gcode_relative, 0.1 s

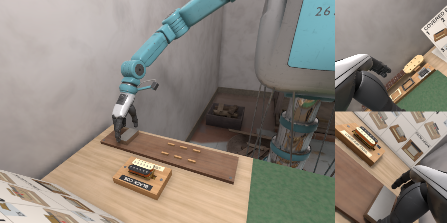R 367 -562 44, 0 -1 -100, 100 -3 0, 57, tips 15 -2 125, 15 96 125, 6 43 74. L 480 14 419, 0 0 -100, -100 0 0, 96, tips 15 12 123, 21 -106 124, 4 -106 125. Base. Camera 773 -169 414, -77 -42 -48, -45 89 -7

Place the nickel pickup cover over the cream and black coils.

T1 G91 G1 X0.3 Y0.3 Z-3.0 A0.0 B0.0 C0.0 S56.5
